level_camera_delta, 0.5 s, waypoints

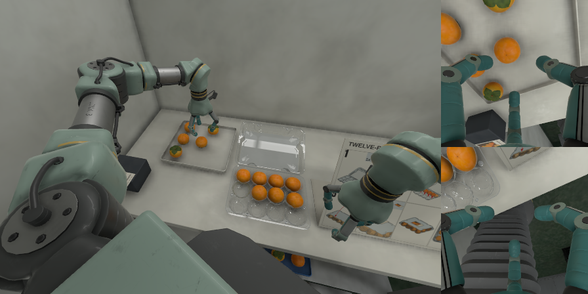R 302 464 189, 0 100 0, 37 0 -93, 59, tips 0 -38 139, 33 19 139, -32 19 139. L -79 507 601, 0 100 -1, 99 0 -14, 65, tips 0 41 146, 35 -20 147, -35 -20 147. Base. Head 39 46. Camera 624, 0 72 69, 100 0 0

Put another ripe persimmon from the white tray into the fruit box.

R500500500500500500501t500500500i500500500m500500500 L491512511501501500501t500500500i500500500m500500500 B500500500 E500500
